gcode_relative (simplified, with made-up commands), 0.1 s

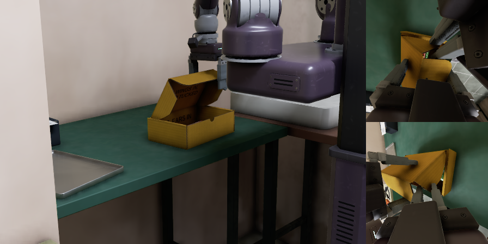R 409 -120 153, 13 67 -73, 27 -74 -62, 25. L 418 -64 158, -3 0 -100, -100 -9 3, 94. Base. Camera -617 1068 443, 69 -68 -26, -71 -71 -1

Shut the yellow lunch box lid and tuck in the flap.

T1 G91 G1 X0.0 Y0.0 Z0.0 A0.0 B0.0 C0.0 S21.7
